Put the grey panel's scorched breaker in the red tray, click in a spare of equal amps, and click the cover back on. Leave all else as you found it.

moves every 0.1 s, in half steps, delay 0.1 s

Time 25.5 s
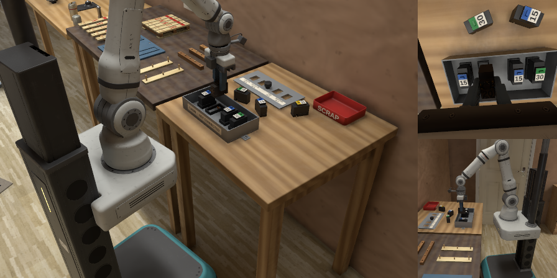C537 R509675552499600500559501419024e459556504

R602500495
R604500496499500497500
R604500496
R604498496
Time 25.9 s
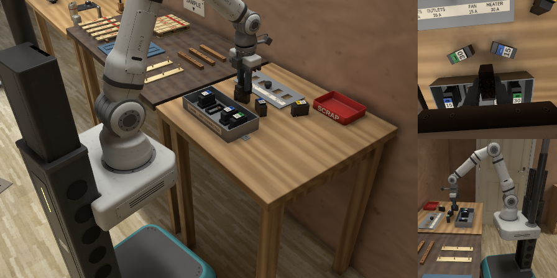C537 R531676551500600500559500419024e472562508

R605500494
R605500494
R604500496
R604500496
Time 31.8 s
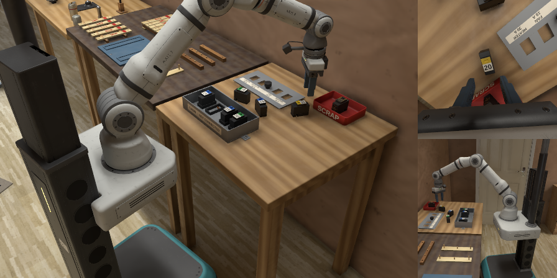C537 R579677545500600500492500600046e500581511

R485512498502490501500
R496508500
hold
hold
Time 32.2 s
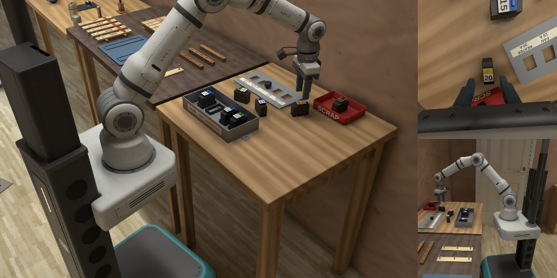C537 R575680545500600500478500598046e499579511

R500508500
R500518500
R500534500
R499546502500498500500
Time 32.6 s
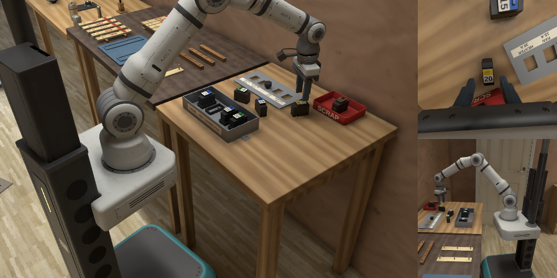C537 R575683545500600500479500598046e500581512

R499546502
R500536500
R500526500
R500518500
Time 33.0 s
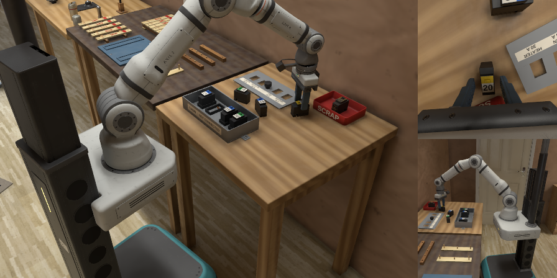C537 R575692545500600500478500597046e503584513

hold
R500502500
R500500500500500500460
R500500500500500500460
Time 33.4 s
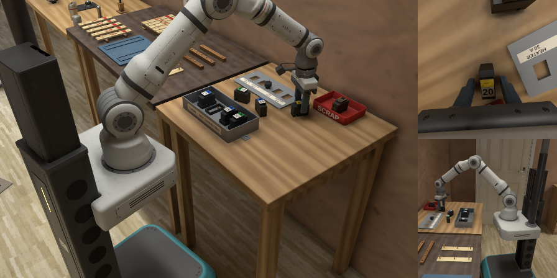C537 R575693545500600500478500597046e503584513

R500498500500500500460
R500498500500500500463
hold
hold
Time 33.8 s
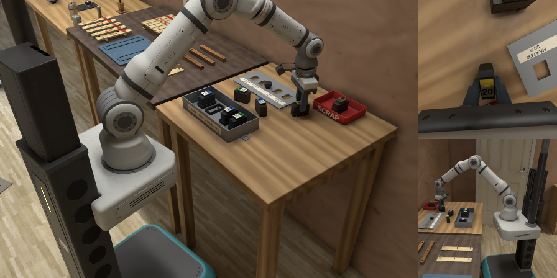C537 R575693545500600500478500597024e503584513

hold
hold
R500488500
R500472500
R498444499500504500500
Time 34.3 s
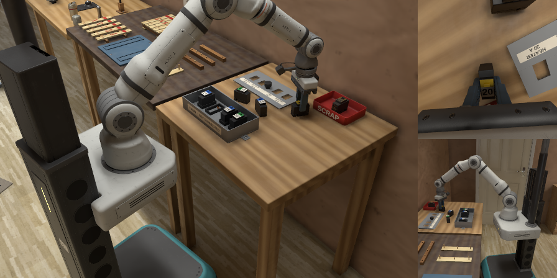C537 R575692545500600500478500597024e502583513

R491422499500512500500
R474420501498530499500
R456432504498550499500
R446456506500562500500
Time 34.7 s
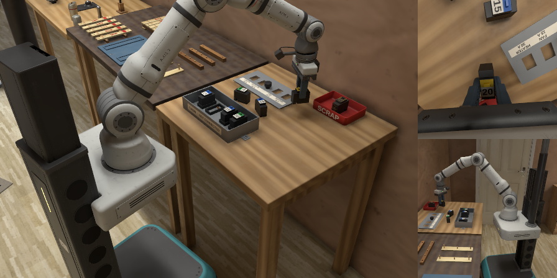C537 R571677546500600500494500600024e494575510

R442478503499566502500
R442494503499568502500
R443500506500568500500
R443500506500568500500
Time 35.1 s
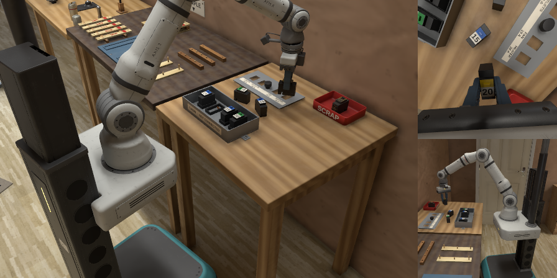C537 R560672547500600500537500593024e487570509

R443498506500568500500
R441498505500566500500
R441498505500566500500
R441500505499568502500
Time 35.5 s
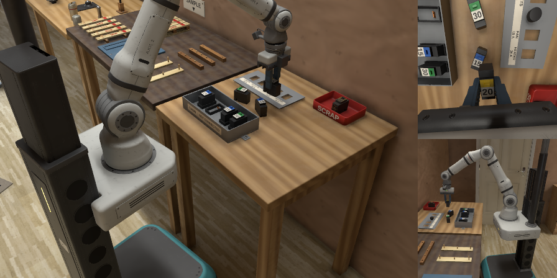C537 R546672548501600500582499558024e476564508

R443500506499568502500
R444500505500568500500
R442498503500568500500
R441498505500568500500
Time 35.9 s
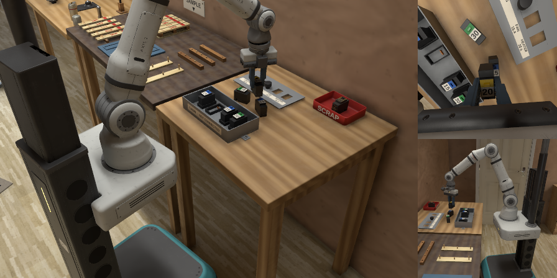C537 R533672549500600500600500509024e469560506

R443500506500568500500
R443500506500566500500
R441498505500566500500
R439498506500568500500
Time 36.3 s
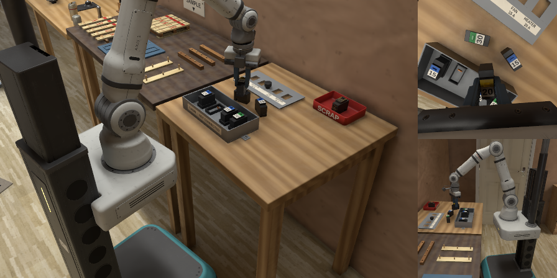C537 R521672550500600500592500460024e461557504

R436502507500566500500
R427518506500556500500
R424536507499544502500
R449548505501524503500
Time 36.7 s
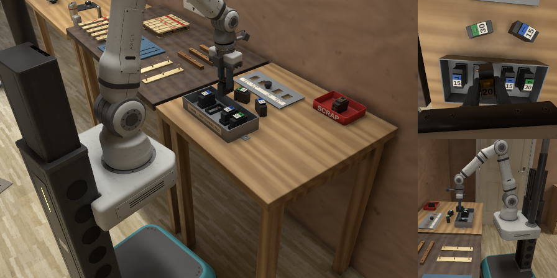C537 R505675551501600500565499424024e454555503

R477554503502508501500
R495544501
R498526499
R499510497
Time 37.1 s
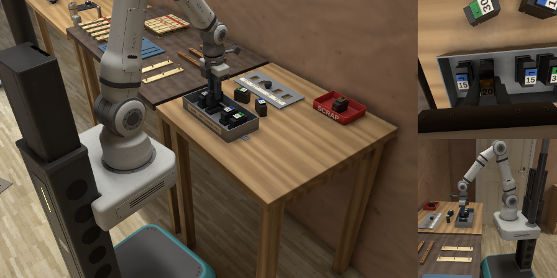C537 R500685552500600500559500419024e458557507

hold
hold
R500506500
R500514500
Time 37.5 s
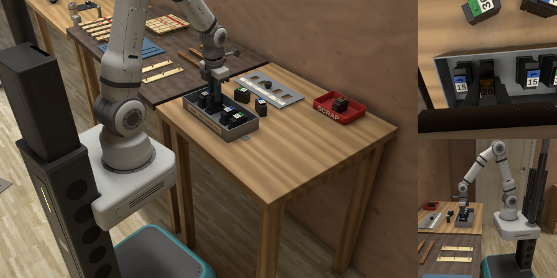C537 R500686552500600501559500419024e458557507

R500520500
R500522500
R500524500
R500524500
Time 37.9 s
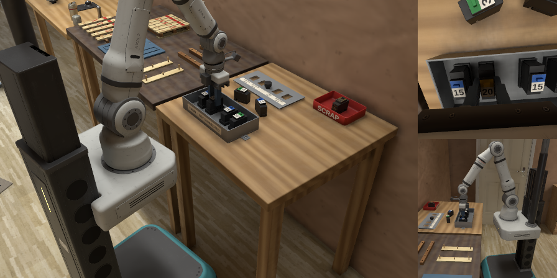C537 R500691552500600500559500419024e461559510

R500524500
R500530500
hold
hold
R500522500
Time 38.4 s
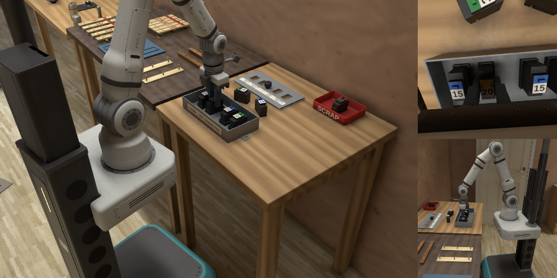C537 R500691552500600501559500419024e461559511

R500512500
R500502500
R500494500
R500492500
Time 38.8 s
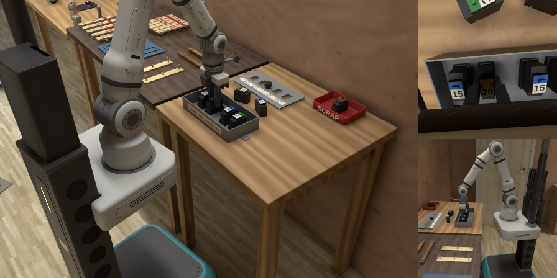C537 R500691552500600501559500419024e461559510

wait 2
R500496500499500502514
R500498500
hold
R500500500
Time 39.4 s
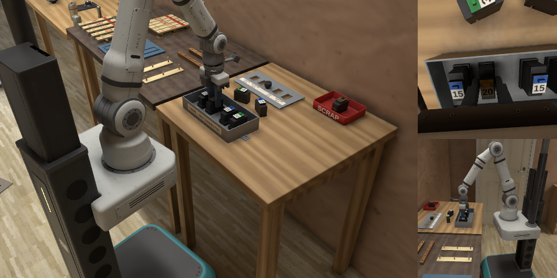C537 R500691552500600500559500419037e461559510

hold
hold
hold
hold
R500488500
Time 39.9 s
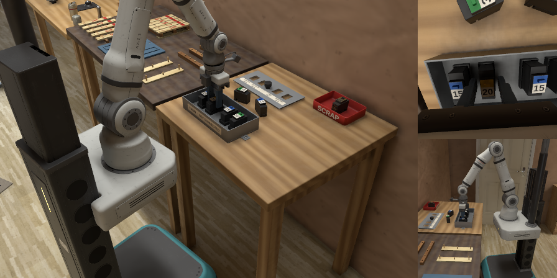C537 R500691552500600500559500419038e461559510

R500472500
R505448503
R515432511500500500508
R541440529
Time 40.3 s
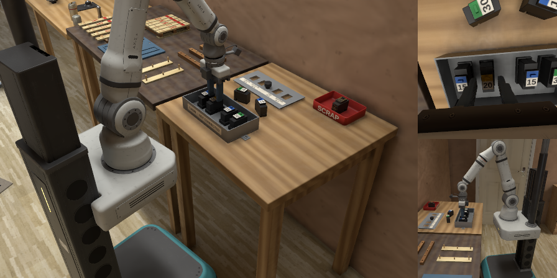C537 R502681553500600500559500419038e456556505

R567460548
R581482559
R583494560
R585498561
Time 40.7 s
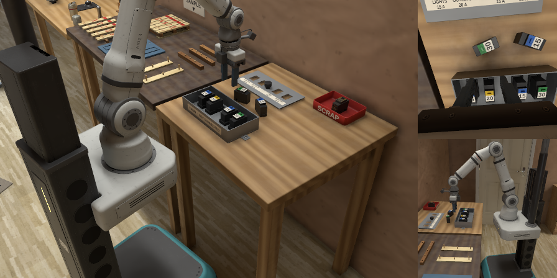C537 R518675565499600500559500419046e465561512

R587500562
R585502561501502498500
R583502560
R583508560
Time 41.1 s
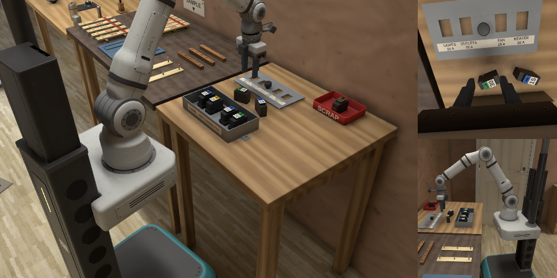C537 R537676578500600500558500419046e478570523

R581518556
R563532543
R540540530
R520532517
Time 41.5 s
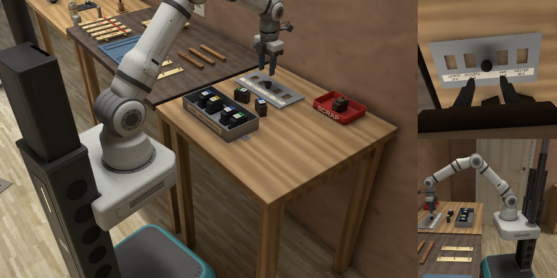C537 R551682588499600500558500419046e489582532

R506522506
hold
R498502499
hold
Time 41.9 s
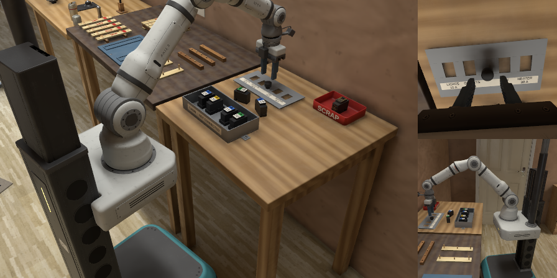C537 R552685589500600500558500419046e490584533

hold
R500512500
R500526500
R500540500
R500546500
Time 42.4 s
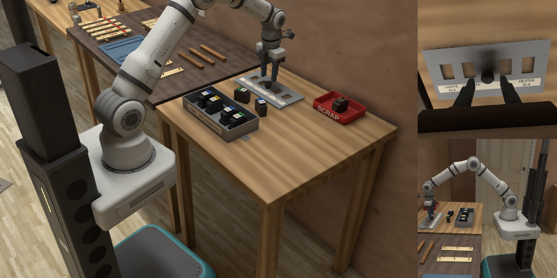C537 R552690589500600500558500419046e491586534

R500540500
R500528500
R500512500
hold
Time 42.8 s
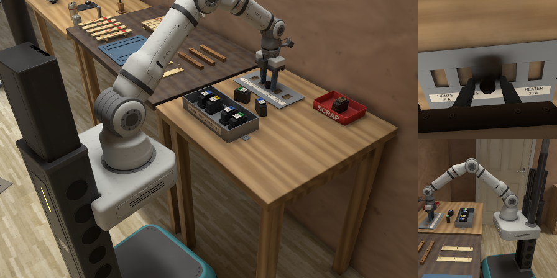C537 R552697589500600500558500419046e493588535

hold
R500498500500500500460
R500500500500500500460
R500500500500500500460
R500500500500500500460
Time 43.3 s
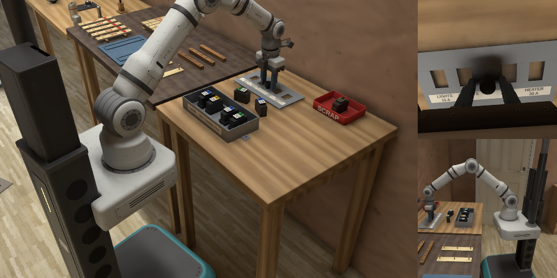C537 R552697589500600500558500419035e493588536

R500498500500500500465
hold
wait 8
R498486499
R498470499
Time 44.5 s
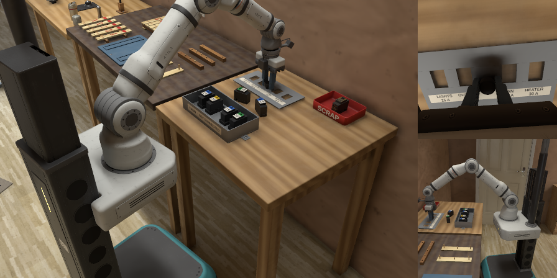C537 R552696589500600500558500419027e493588535

R498444499
R498422496
R486412485
R471416470
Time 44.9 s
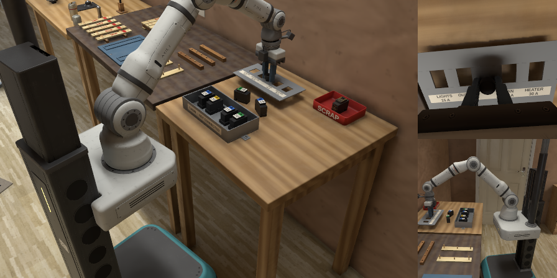C537 R551683589500600500558500419027e488581531

R450442450
R435470437
R428490428
R427496427
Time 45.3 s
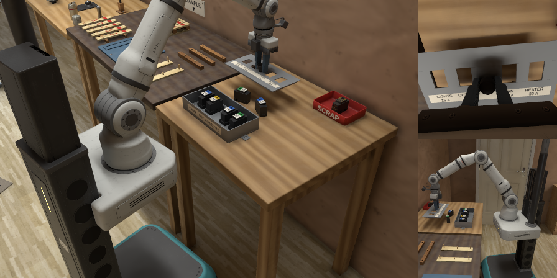C537 R540673577500600501558500419027e477568520

R427498427
R427498427
R427498427
R428498428499498502500
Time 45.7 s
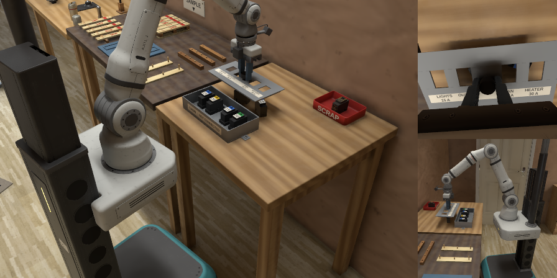C537 R524673561500600501558500419027e465559509

R430500429
R433504433
R445510447
R462516462
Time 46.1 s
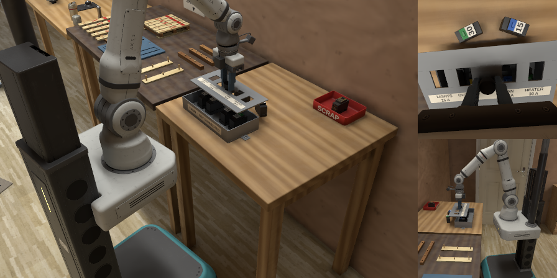C537 R509674546500600501559500419027e454555499

R480516479
R492512491
hold
R500500500
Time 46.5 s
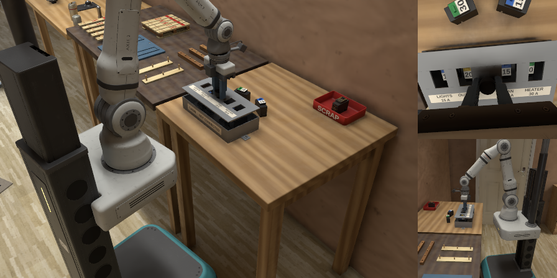C537 R504678542500600500559500419027e453554498

hold
hold
R500508500
R500516500
R500522500
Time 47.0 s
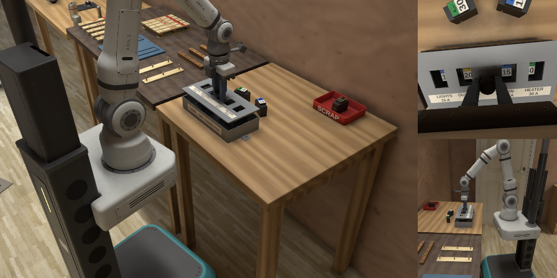C537 R504679542500600500559500419027e454555499

R500524500
R500526500
R500526500
R502524501
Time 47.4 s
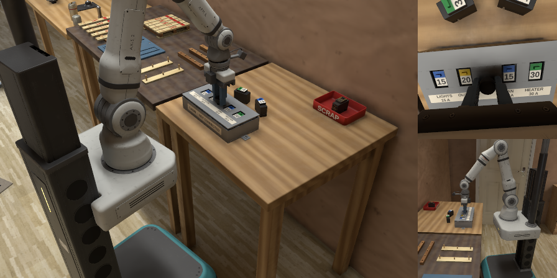C537 R504684542500600500559500419027e458556502

R502526501
R501526503
hold
R501524503500500500500
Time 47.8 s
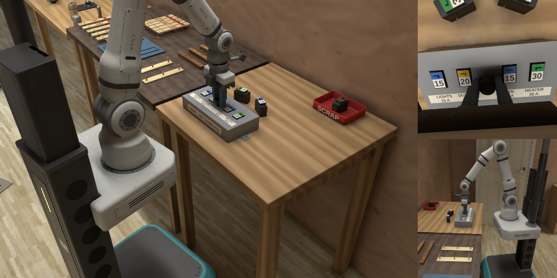C537 R504685542500600500559500419027e459556503

hold
hold
R502514501
R502506501
R502496501
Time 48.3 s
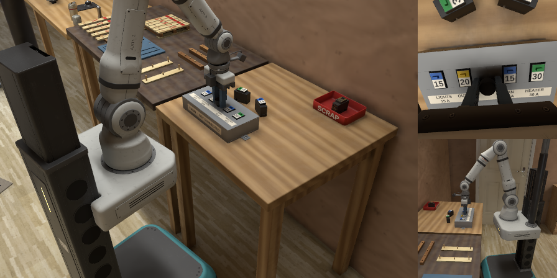C537 R504686542500600500559500419027e458556502

R500488500
hold
hold
hold
R498498499
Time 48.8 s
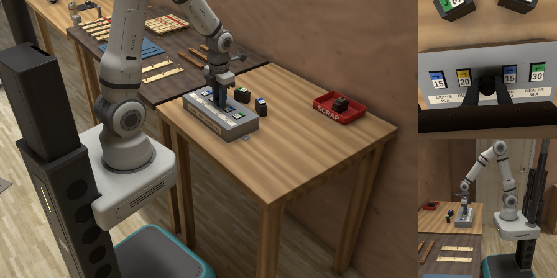C537 R504686542500600500559500419027e458556502

hold
hold
hold
R498498499500500500510
hold
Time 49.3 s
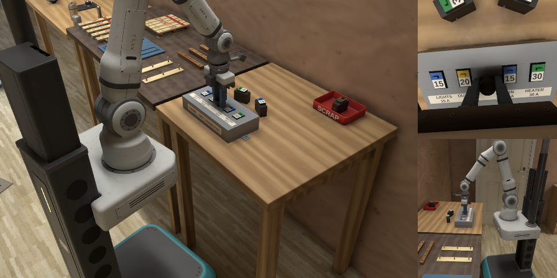C537 R504686542500600500559500419027e458556502

hold
hold
R500496500
R502484501
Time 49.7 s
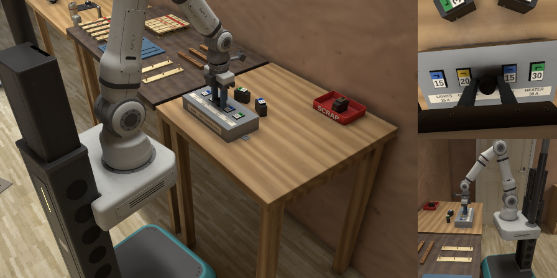C537 R504685542500600500559500419037e458556502

R502466501500500500523
R500450500
R498436499
R495424497
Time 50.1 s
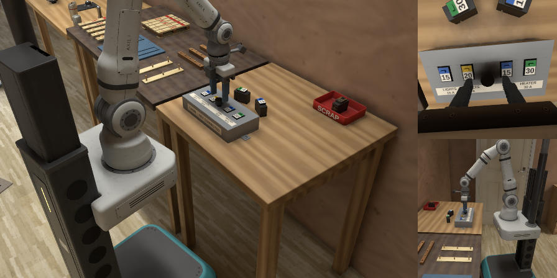C537 R504675542500600500559500419060e451554497

R491420492
R486428487
R486442487
R491464492
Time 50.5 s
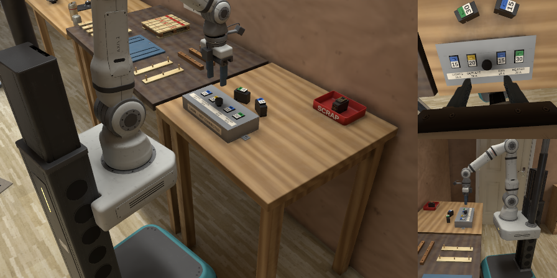C537 R502661540500600500559500419060e443552490

R493480496
hold
hold
hold
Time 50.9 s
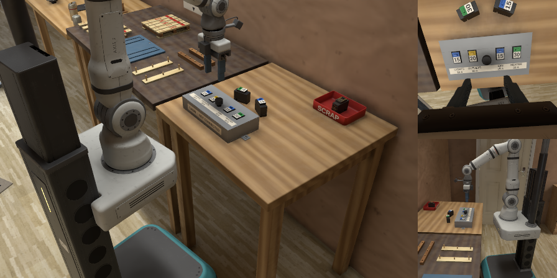C537 R501657539500600500559500419060e439552487

hold
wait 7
R501500498
hold
R500500500
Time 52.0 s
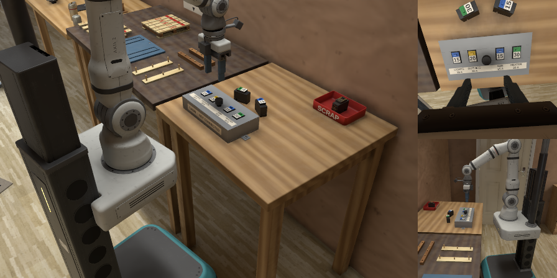C537 R501657539500600500559500419060e439552487

hold
hold
hold
hold
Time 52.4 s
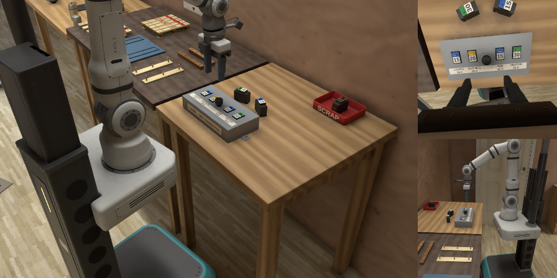C537 R501657539500600500559500419060e439552487

hold
hold
hold
hold
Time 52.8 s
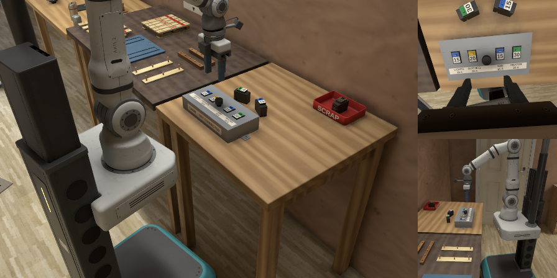C537 R501657539500600500559500419060e439552487

done
